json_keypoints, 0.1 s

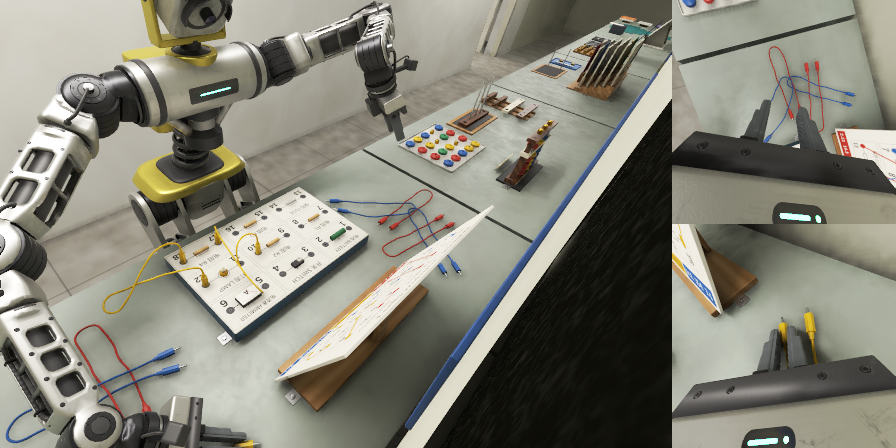R 591 -334 815, 51 64 -57, 79 -62 0, 11. L 378 329 1060, 24 41 -88, 86 -50 0, 37. Base. Camera 779 -411 1470, -44 60 -67, 74 66 11
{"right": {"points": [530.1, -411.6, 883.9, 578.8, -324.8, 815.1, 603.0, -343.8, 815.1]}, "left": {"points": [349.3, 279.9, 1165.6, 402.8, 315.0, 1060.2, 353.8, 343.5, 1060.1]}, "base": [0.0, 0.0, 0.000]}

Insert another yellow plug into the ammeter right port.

{"right": {"points": [530.3, -410.0, 890.9, 582.3, -327.2, 820.7, 598.1, -339.5, 820.7]}, "left": {"points": [349.6, 279.8, 1165.6, 403.0, 314.9, 1060.2, 354.0, 343.5, 1060.1]}, "base": [0.0, 0.1, 0.000]}
